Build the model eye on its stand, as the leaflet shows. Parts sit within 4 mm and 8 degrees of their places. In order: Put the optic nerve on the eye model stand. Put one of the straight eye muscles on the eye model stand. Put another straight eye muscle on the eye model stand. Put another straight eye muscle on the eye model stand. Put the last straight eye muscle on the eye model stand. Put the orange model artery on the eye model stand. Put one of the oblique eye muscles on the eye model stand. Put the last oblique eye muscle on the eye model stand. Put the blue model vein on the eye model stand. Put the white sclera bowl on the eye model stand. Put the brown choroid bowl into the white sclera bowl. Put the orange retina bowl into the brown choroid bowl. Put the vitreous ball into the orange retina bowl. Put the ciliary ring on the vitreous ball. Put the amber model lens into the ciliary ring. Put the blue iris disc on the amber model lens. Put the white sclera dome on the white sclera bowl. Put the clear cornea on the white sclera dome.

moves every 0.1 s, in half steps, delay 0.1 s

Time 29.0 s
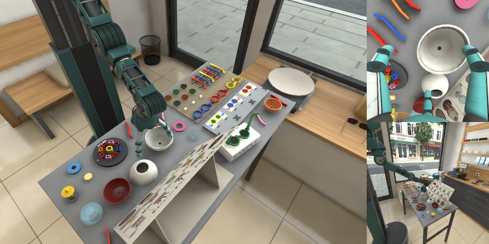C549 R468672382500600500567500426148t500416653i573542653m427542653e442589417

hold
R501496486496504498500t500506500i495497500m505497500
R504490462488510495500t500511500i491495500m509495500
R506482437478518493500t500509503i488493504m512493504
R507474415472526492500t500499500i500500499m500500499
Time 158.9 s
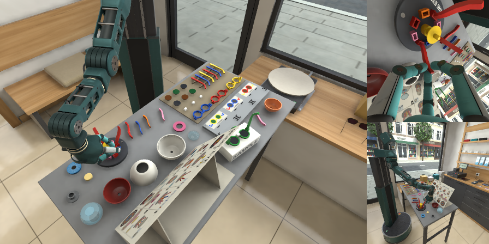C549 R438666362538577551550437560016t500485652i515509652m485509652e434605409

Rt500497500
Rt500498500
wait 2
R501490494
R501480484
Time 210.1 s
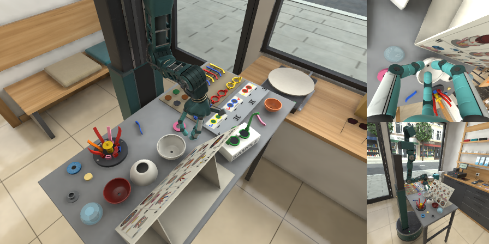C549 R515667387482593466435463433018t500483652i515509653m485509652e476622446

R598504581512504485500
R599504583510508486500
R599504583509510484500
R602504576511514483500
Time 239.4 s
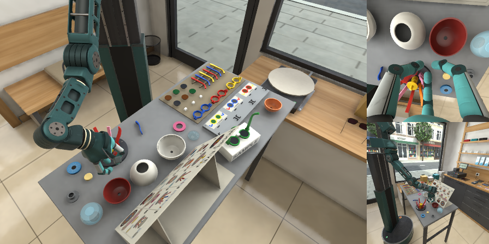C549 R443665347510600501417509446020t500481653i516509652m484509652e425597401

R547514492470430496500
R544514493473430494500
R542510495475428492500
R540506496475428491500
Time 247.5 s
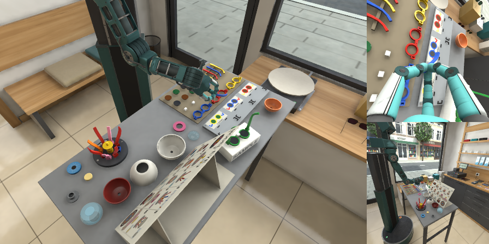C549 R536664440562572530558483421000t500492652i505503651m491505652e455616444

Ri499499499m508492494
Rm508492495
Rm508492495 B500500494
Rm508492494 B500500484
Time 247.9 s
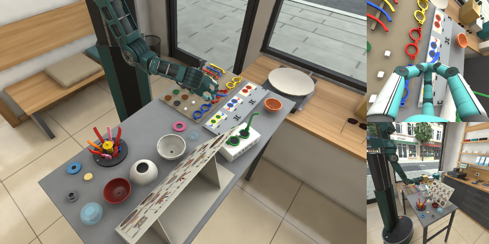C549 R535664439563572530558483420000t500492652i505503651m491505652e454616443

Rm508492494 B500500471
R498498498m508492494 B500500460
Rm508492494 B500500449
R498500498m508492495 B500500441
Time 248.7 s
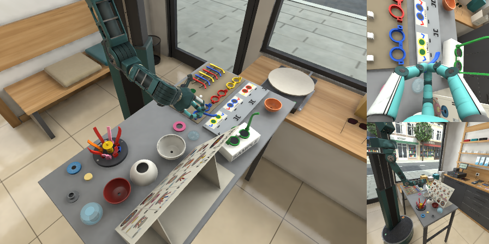C549 R516664405569572509530483406000t500492652i505503651m491505652e440616435

R498498500m508492494 B500500421
Rm508492494 B501500423
R500500500m508492494 B501500426
Rm508492495 B500500430
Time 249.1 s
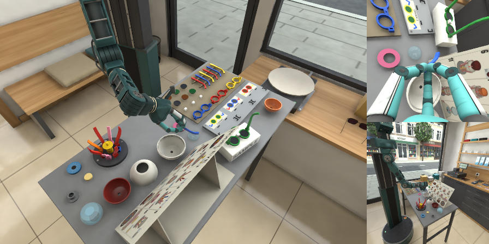C549 R495663386569572493507483402000t500492652i505503651m491505652e429616432

Rm508492495 B500500437
Rm508492495 B500500446
Rm508492494 B501500456
R501500502m508492494 B500500466
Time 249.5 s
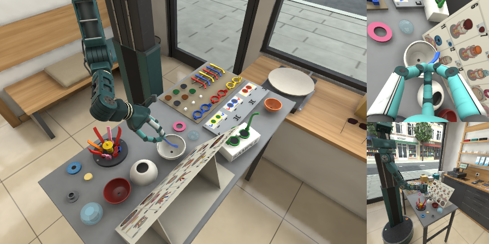C549 R478663375567572481491483402000t500492652i505503651m491505652e420616432

Rm508492494 B500500477
R503500501m508492494 B500500489
Rm508492494 B504500497
Rm508492495 B513500501
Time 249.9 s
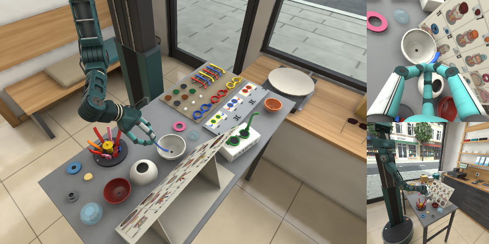C549 R473663373566572478487483402000t500492652i505503651m491505652e418616432

Rm508492495 B525500501
Rm508492495 B537500501
Rm508492494 B547500501
Rm508492494 B555500502
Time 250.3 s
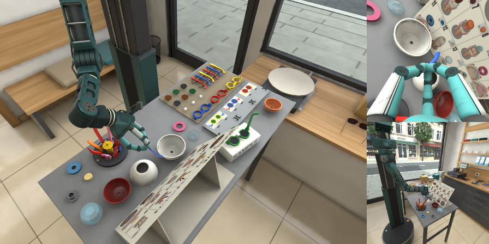C549 R463663359566572478487483402000t500492652i505503651m491505652e409616421

Rm508492494 B561500502
Rm508492494 B564500502
Rm508492494 B565500501
Rm508492495 B565500501
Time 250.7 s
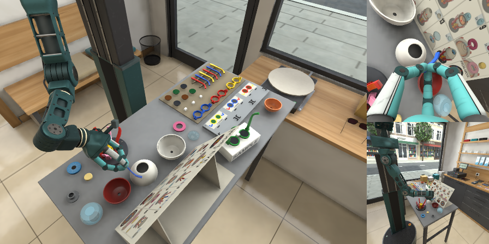C549 R448663340566572479487483402000t500492652i505503651m491505652e392616400

R500500500m508492495 B562500502
Rm508492495 B556500502
Rm508492494 B548500501
Rm508492494 B538500501
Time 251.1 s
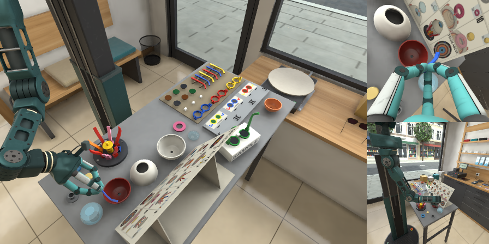C549 R433664321566572479488483402000t500492652i505503651m491505652e377616380

Rm508492494 B528500501
Rm508492494 B516500501
Rm508492494
Rm508492495
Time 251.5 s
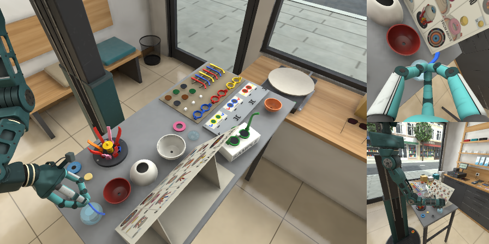C549 R428664315567572479488483402000t500492652i505503651m491505652e372616374

Rm508492495
Rm508492495
Rm508492494
Rm508492494
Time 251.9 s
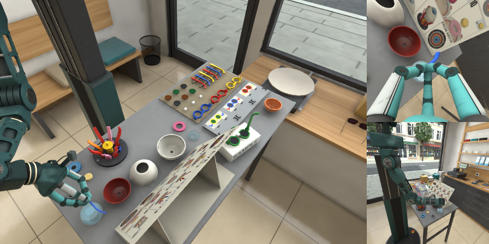C549 R429664316566572479488483402000t500492652i505503651m491505652e372616374

Rm508492494
Rm508492494
Rm508492494
Rm508492495
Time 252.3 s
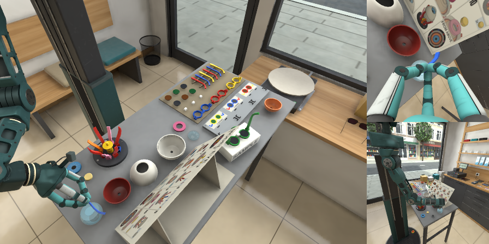C549 R429664316566572479488483402000t500492652i505503651m491505652e372616374

R504500507m508492495
R515498528504500500500m508492495
R527494556508500498500m508492494
R537488581511500498500m508492494
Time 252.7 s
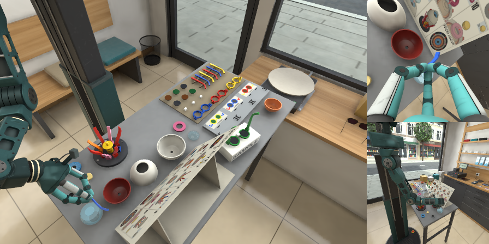C549 R432663321567572481488486402000t500492652i505503651m491505652e373618378

R544486597513500499500m508492494
R545484606516500500500m508492494
R542480608518500503500t499508496i498499499m509492494
R538474610520502506500t499509495m510491493
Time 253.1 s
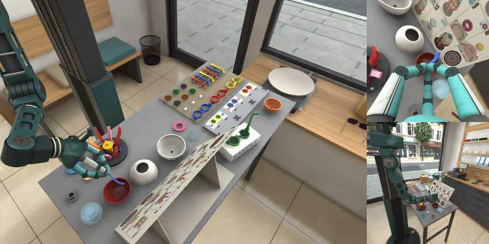C549 R442659347565575490487498401000t500492652i505503651m491505652e372621392

R534474608527504514500t499510495i497498498m511490492
R536484602535506528500t499510495i497498498m511490492
R537494585541508541500t499509495i497498498m511490492
R533506555544514550500t499509495m511490493
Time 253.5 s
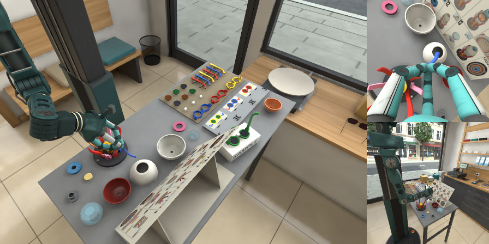C549 R449656368546589508479520404000t500492652i505503651m491505652e375622395

R523514526545520555500t499509495m511490493
R509510511541524557500t499510495m511490492
R499502505537528557500t499508495i498499499m509491493
R491496505533532559500t499507497i499499500m507493495
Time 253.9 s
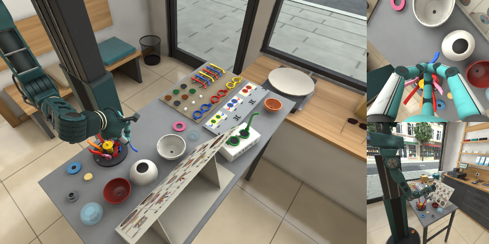C549 R450658371514595528455531417000t500492652i505503651m492505652e387617386

R489494504529534560500m507493495
R487494506524534560500m508492494
R484494505521534558500t499507496m508492494
R487496506515532552500m508492495
